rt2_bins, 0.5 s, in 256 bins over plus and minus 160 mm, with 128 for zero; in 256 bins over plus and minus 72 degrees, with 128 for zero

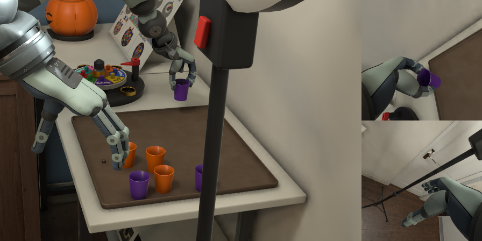R 426 -366 357, 0 0 -100, 100 0 0, 81, tips 13 -10 103, 18 89 104, 3 90 105, -11 90 102. L 485 474 101, 0 0 -100, -69 -72 0, 36, tips 13 -15 104, 20 -63 106, 5 -64 105, -8 -35 49. Base. Camera 583 -974 707, -6 90 -44, 99 9 6

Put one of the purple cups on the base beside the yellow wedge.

0 128 128 128 128 128 128 0 128 128 128 128 128 128 128 128 128 128 128 128 52 177 134 128 128 128 188 128 128 128 128 128 128 128 128 128 128 127 127 128 128 128
